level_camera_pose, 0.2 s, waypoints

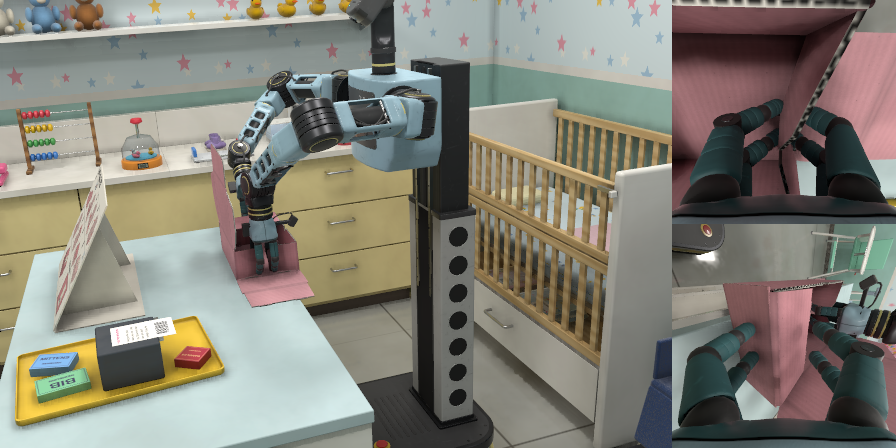R -255 576 1792, 24 62 -75, 19 -79 -59, 59, tips 18 -38 131, 19 37 131, -19 37 131, -19 -38 131. L -211 646 1579, 0 100 -1, 31 0 -95, 0, tips 20 8 129, 19 -7 129, -19 -6 128, -19 8 129. Base. Camera 1481, -2 32 95, 100 5 0
R436644698524562425519421441059t500500500i500500500m500500500r500500500 L447661645500600499531500405000t500500500i500500500m500500500r500500500 B500500500

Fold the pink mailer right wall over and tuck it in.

R436646696519578441525438426058t500501500m500501500r500501500 L447665645500600500531500405000t500491497i500512495m500515492r500485493
